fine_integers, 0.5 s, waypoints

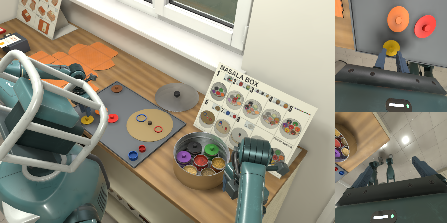R 442 -237 290, 0 0 -100, 0 -100 0, 110. L 210 526 63, 0 0 -100, 37 -93 0, 28. Base. Camera 86 -553 1035, 31 65 -69, 90 -43 0
44181,-23748,28956,-31410,16,3,11000,21022,52601,6337,30826,5939,71,2765,0,0,0

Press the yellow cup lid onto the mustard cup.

44177,-23752,28952,-31409,18,3,11000,20847,52363,2928,30821,5948,54,2765,-1,4,0
